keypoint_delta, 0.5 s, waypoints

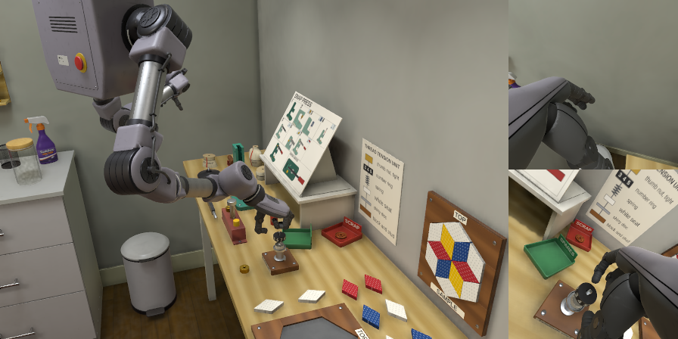R 31 663 1075, 0 100 0, 97 0 26, 26, tips 16 18 108, 23 75 109, 5 44 74, -11 40 65, -27 37 59. L -384 479 1853, 20 92 33, 78 5 -62, 96, tips 15 12 123, 26 -105 124, 5 -106 125, -16 -106 122, -40 -102 103. Camera 779, -2 40 92, 100 4 0

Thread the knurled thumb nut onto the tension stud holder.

R420533480495500507507500490t500500500i500500500m500500500r500500500l500500501 L500500500
